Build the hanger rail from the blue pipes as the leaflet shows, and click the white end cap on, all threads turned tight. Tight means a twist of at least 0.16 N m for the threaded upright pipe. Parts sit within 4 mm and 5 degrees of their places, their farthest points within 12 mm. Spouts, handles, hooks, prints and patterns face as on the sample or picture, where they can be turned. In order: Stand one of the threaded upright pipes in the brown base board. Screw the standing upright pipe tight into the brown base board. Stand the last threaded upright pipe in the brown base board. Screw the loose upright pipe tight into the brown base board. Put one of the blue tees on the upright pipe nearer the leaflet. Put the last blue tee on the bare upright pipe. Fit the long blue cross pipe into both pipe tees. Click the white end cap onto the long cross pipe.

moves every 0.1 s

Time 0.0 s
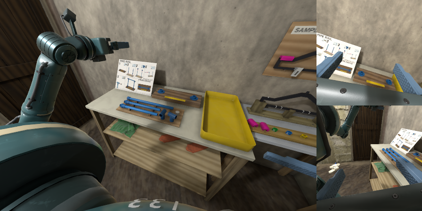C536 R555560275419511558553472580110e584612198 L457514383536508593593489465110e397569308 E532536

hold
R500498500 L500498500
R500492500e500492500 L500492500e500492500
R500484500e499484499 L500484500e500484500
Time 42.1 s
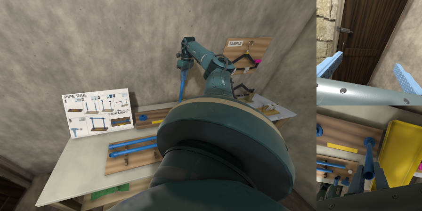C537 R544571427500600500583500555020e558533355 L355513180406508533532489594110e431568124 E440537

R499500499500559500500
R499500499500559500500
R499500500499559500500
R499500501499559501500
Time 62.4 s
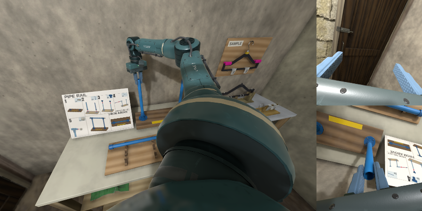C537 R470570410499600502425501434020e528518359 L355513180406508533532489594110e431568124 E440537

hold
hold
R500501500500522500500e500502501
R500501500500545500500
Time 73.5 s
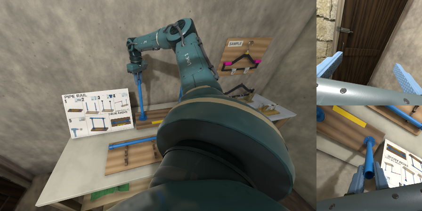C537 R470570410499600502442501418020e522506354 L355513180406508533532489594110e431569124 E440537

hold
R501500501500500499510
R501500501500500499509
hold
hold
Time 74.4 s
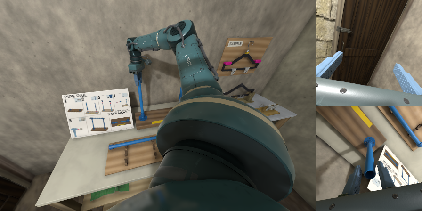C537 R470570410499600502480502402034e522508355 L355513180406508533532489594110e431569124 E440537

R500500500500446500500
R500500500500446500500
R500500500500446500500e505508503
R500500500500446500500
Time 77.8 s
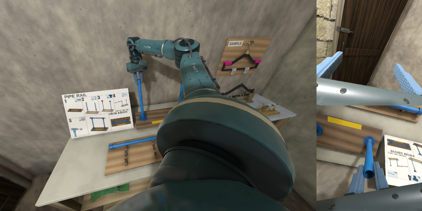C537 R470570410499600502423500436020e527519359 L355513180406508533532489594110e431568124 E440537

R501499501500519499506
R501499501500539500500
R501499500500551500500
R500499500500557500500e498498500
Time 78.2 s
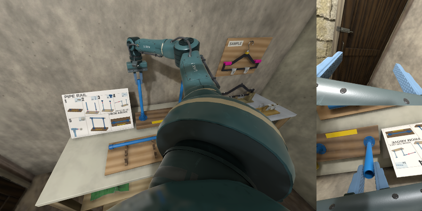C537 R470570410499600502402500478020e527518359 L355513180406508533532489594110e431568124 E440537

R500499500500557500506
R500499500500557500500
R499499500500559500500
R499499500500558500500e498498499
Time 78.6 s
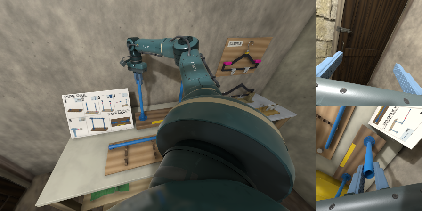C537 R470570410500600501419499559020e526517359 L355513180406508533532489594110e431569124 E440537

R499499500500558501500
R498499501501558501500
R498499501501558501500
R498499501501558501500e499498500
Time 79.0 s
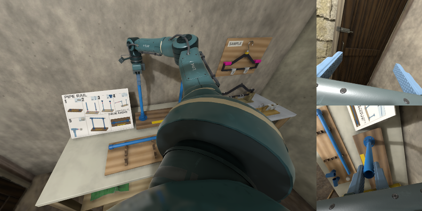C537 R470570410500600501493500600020e526516358 L355513180406508533532489594110e431569124 E440537

R498499502501557501500
R498499502501559501500
R498500502501559500500
R498499501501558500500
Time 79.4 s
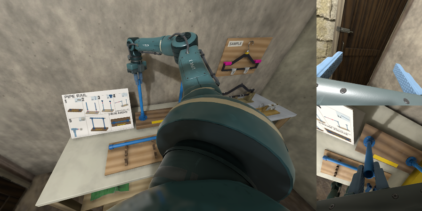C537 R470570410500600500571500570020e525514358 L355513180406508533532489594110e431569124 E440537

R499499501501557500500e500497499
R499499502501558500500
R500499502501559500500
R500499502501559500500
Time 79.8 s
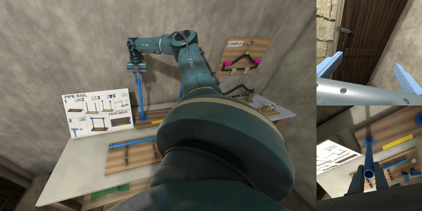C537 R470571410499600500600501493020e525513357 L355513180406508533532489594110e431569124 E440537

R501499501501559499500
R501499501501558499500e498496498
R501499501501556499500
R502499501501552499500
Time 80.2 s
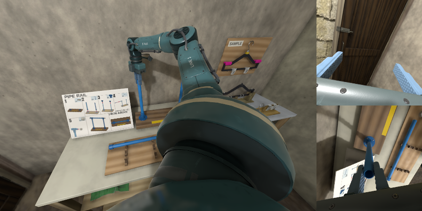C537 R470570410498600501568502427020e524511356 L355513180406508533532489594110e431568124 E440537

R502499501501544499500
R502499501500536499500
R502499500500527499500
R503499500500521499500
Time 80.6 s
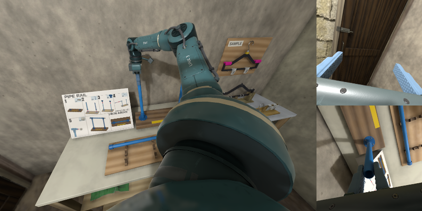C537 R470570410498600502510502401020e523509355 L355513180406508532532489594110e431568124 E440537

R503499500500516499500
R503499500500512499500
R503499500500507499500
R502499499500504499506
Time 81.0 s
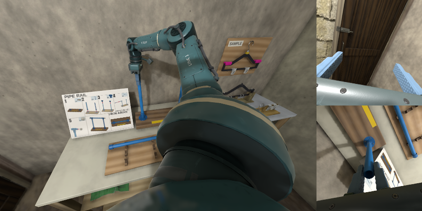C537 R470570410499600501494501400020e522508355 L355513180406508532532489594110e431568124 E440537

hold
hold
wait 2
R502499500500502500490
R502499500500502500510
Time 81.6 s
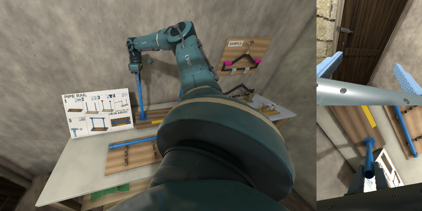C537 R470570410499600501493501400020e522508355 L355513180406508533532489594110e431568124 E440537

R502499500500502500509
hold
hold
R500500500500499500519
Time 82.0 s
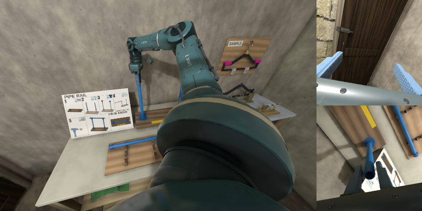C537 R470570410499600502492501400029e522508355 L355513180406508533532489594110e431568124 E440537

R500495499500497500500
R501487498500493500500
R502477496501487499500e505495498
R504471494502482498500
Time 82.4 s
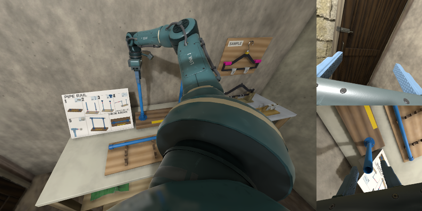C537 R471563409500600503506503400048e523506354 L355513180406508533532489594110e431568124 E440537

R512477489505479496500
R520488484509477492500
R528499479513477489500
R532506477515477488500
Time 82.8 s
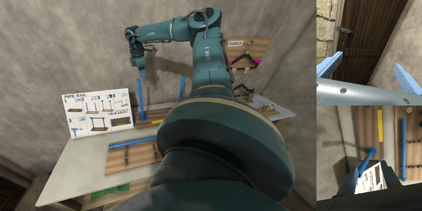C537 R480559402509598519539514409048e536501351 L355513180406508533532489594110e431568124 E440537

R532510476515476488500
R530511476513475489500
R526513477510474491500
R523515479507473492500
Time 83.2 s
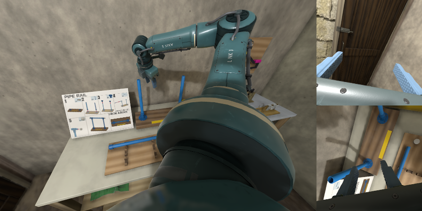C537 R493564392512590542572521434048e555502346 L355513180406508533532489594110e431568124 E440537

R520519480503472494500
R517521481499472497500
R515523481496471498500
R514524482494471499500
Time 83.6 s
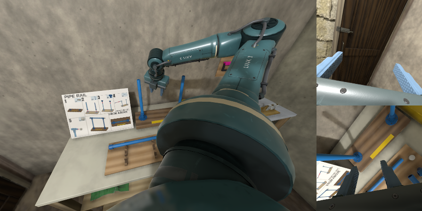C537 R501574385498590543594517470048e570507340 L355513180406508533532489594110e431568124 E440537

R513526482492470499500
R513526483491469499500
R513526483491469499500
R514526482492469499500
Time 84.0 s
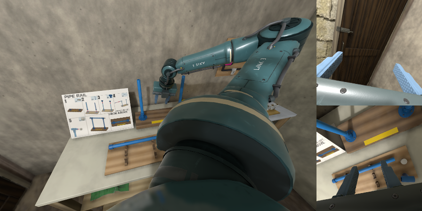C537 R506585377483595526598514513048e578507332 L355513180406508533532489594110e431568124 E440537

R514525481492469499500
R514525481492469498500
R515526482492469499500
R515526482493469500500
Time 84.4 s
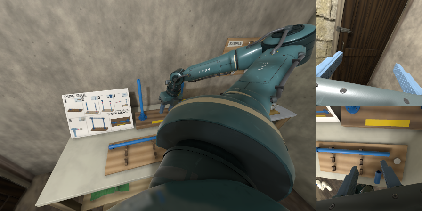C537 R513596370477597506583516553048e582510330 L355513180406508533532489594110e431568124 E440537

R517526480496469501500
R519527480499471502500
R522528479503473504500
R524530478507474506500e513504484
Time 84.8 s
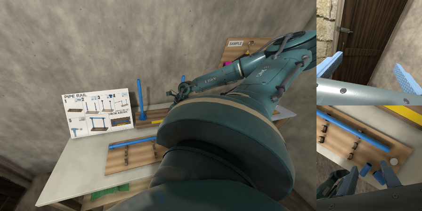C537 R522609361473596497554518583048e585513327 L355513180406508533532489594110e431568124 E440537

R526530477511475509500e517507477
R528532476513476511500e521511471
R528531476514478512500e524518466
R526528478513480511500e526528460
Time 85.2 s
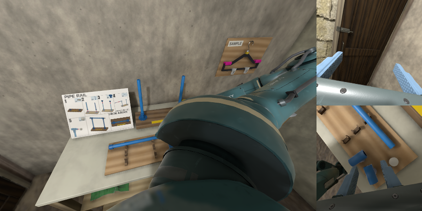C537 R533622351458591503521506598048e594518316 L355513180406508533532489594110e431569124 E440537

R520522483510485509500e521528464
R512515488506490506500e512518477
R505506494503495502500
R502502498
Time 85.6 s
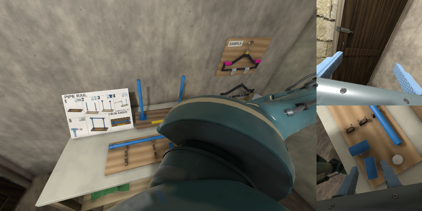C537 R538628346451587505508499600048e600527305 L355513180406508533532489594110e431569124 E440537

hold
hold
R499505500
R498512500e496503514
R498520500e494505521
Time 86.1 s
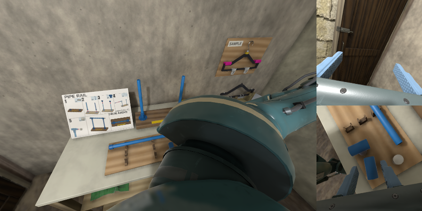C537 R538629347452587505508499600048e600527307 L355513180406508533532489594110e431569124 E440537

R498526500
R497526500
R497522501
R498516500
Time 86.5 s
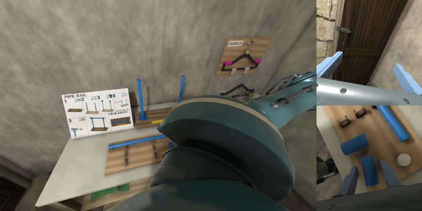C537 R537641347452587505508499600048e597533315 L355513180406508533532489594110e431568124 E440537

R499511500
R500505500
hold
hold
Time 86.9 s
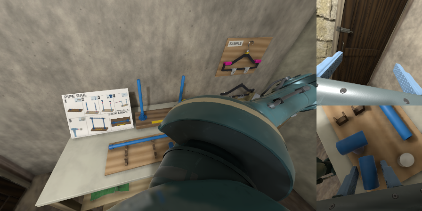C537 R536644347452587505508499600048e597535317 L355513180406508533532489594110e431568124 E440537

R500500500500500500460
R500500500500500500460
R500500500500500500460
R500500500500500500463
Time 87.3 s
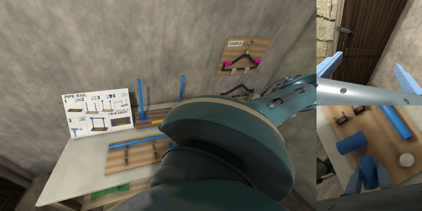C537 R536644347452587505508499600029e597535317 L355513180406508533532489594110e431568124 E440537

hold
hold
R500497500
R500491500
R500480500
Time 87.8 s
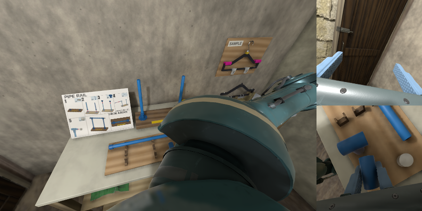C537 R536642347452587505508499600029e597533316 L355513180406508533532489594110e431568124 E440537

R499468500
R496461503500499500500
R491459509499498499500
R483459518499497499500
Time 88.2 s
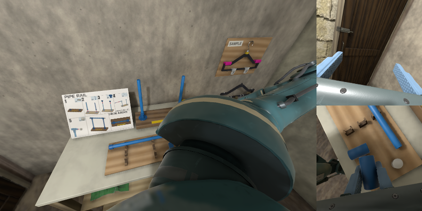C537 R535626349452588504507499600029e597522312 L355513180406508532532489594110e431568124 E440537

R475461526498495498500e492489512
R469462532498494498500
R466463536498494497500
R465463537498494497500
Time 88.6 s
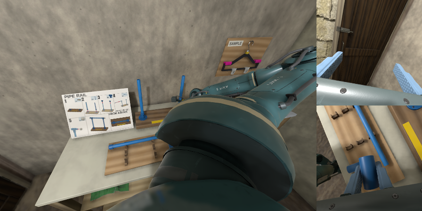C537 R524611360455589499500501600029e592519320 L355513180406508532532489594110e431568124 E440537

R465462536498494498500
R466461536499495499500
R466460536500495499500
R467460535500495500500
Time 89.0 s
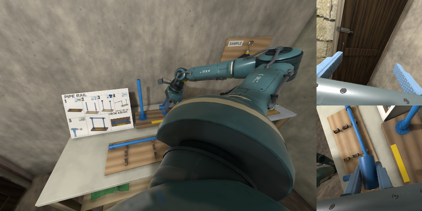C537 R507592377458591492491505599029e584522334 L355513180406508532532489594110e431568124 E440537

R466458535500496501500
R467458534501496501500
R468457533501496501500
R468455533501497502500
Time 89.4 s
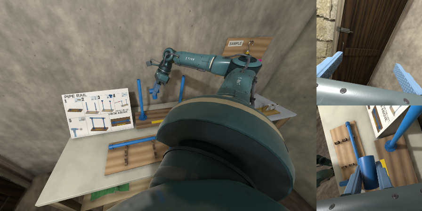C537 R493574391458590489484505599029e571531348 L355513180406508533532489594110e431568124 E440537

R468455533502497503500
R468455534503497504500e439530531
R468455534503498504500e430515526
R469463528502498503500e436499517
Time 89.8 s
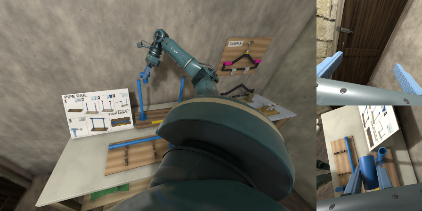C537 R481558403454588488480503598029e546543360 L355513180406508533532489594110e431569124 E440537

R473478519502498502500
R481493511
R489504505
R495507501
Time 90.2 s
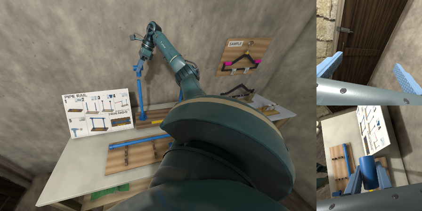C537 R471551410452587489478501598029e532541362 L355513180406508533532489594110e431569124 E440537

hold
hold
hold
R499502500
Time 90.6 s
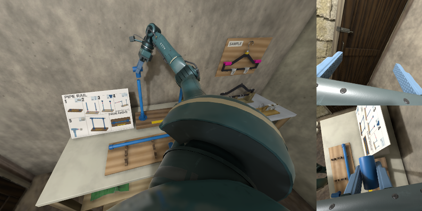C537 R470552410452587489478500598029e533542362 L355513180406508533532489594110e431569124 E440537

R499504500
R499506500
R499508500500500501500
R499509500
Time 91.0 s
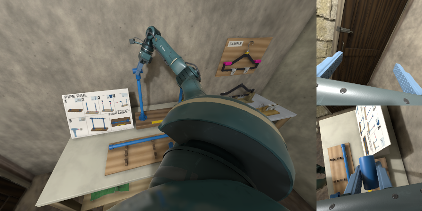C537 R470555410452587489478500598029e534543362 L355513180406508533532489594110e431569124 E440537

R499509500
R500509499
R500509500
R500508500
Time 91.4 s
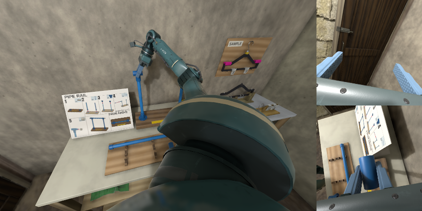C537 R470558410451587489478500598029e535545362 L355513180406508533532489594110e431569124 E440537

R500509500
R500509500
R500508500
hold
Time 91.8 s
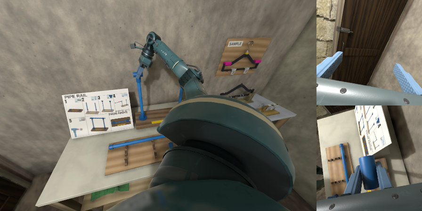C537 R470560410451586490478499598029e537545362 L355513180406508533532489594110e431569124 E440537

hold
hold
R500506500
R500509500
R499512500500500498500
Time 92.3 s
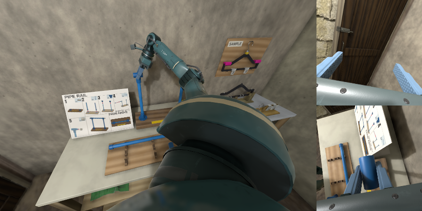C537 R470561410451586490478499598029e537546362 L355513180406508533532489594110e431569124 E440537

R499515500
R499517499499500498500
R500516499
R499514499499499498500
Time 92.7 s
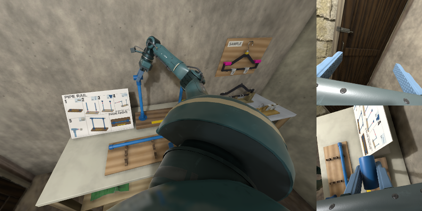C537 R469564410451587490479499598029e538547362 L355513180406508533532489594110e431569125 E440537

R499514499
hold
hold
R499509500499499498500
R500504500499499499500
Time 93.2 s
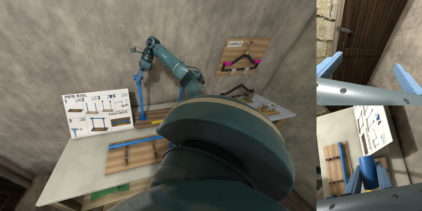C537 R469564410452587490478499598029e538547362 L355513181406508533532489594110e431569125 E440537

R500502500
R500500500500500500510
R500500500500500500509
hold
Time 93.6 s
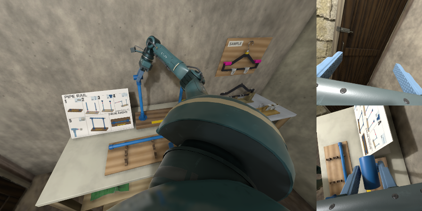C537 R470564410452587490478499598038e538547361 L355513180406508533532489594110e431569124 E440537

hold
R500499500500500500536
R502495500
R504488501
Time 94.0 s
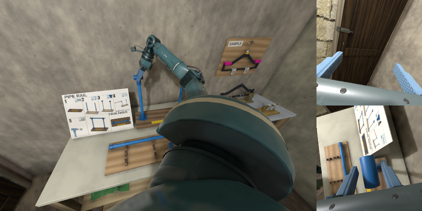C537 R470563410452587489478500598053e538546361 L355513180406508533532489594110e431569124 E440537

R508477501
R509469499
R504472490500497501500
R495482479500494503500
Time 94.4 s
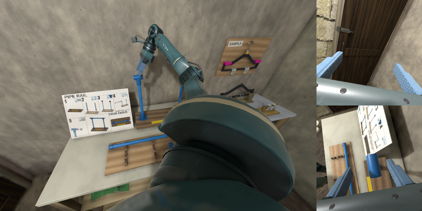C537 R473553409451586489476499597074e536543362 L355513180406508532532489594110e431569124 E440537

R484496465501490505500
R476506453501488506500
R473513447500487506500
R472516445500486506500
